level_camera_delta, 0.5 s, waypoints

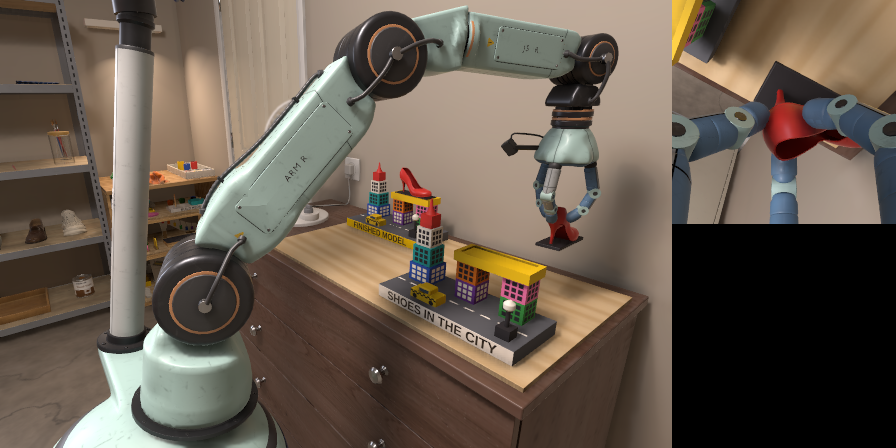R 390 199 672, 1 100 1, 76 -1 65, 26, tips 0 -19 146, 19 11 146, -19 11 146. Base. Camera 1275, 0 30 95, 100 1 0

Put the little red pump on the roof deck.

R430490490501588501485t500512494i481493491m517491491 B499501500
